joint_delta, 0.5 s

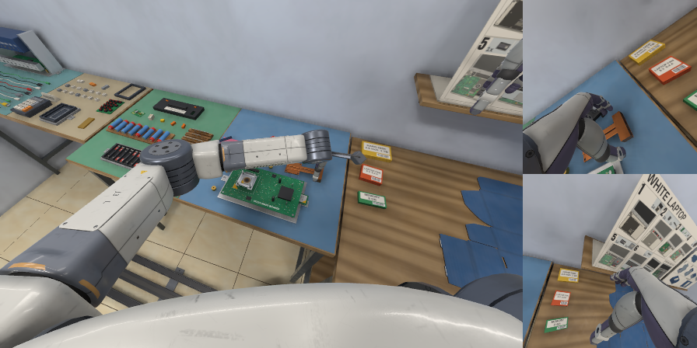R joints 136 82 -100 120 -106 115 -103, 410 -450 366, 0 0 -100, 62 -79 0, 96, tips 15 -12 123, 21 106 124, 4 106 125, -13 107 122, -28 104 102. L joints 70 -8 -90 78 38 -68 69, 506 -235 46, -4 -8 -100, -90 43 0, 72, tips 15 -3 124, 24 -91 126, 7 -90 126, -10 -40 66, -21 -39 59. Torso joints 682. Base. Head -5 54. Camera 123 -7 564, 59 -5 -81, -9 -100 0

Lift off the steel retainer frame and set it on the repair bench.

R500500500499500500499500 L532694500735518446513499t500500500i500500500m500500500r500500500l500500500 B500500500
